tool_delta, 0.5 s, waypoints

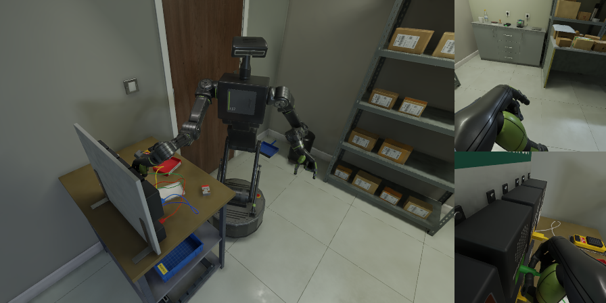R -389 701 709, -35 87 -34, -72 -2 69, 2, tips 17 34 106, 18 57 109, 7 45 63, -10 43 56, -22 42 51. L 429 770 843, -21 75 -63, -95 0 32, 54, tips 15 0 125, 15 -94 126, 7 -44 74, -10 -40 66, -21 -39 59. Base. Camera 909, 2 60 80, 100 -3 0

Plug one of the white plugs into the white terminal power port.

R500500500500500500511t500494500i499508499m500500507r500498508l500498505 L500500500500500500501t500500500i500500500m500500500r500500500l500500499 B500500500
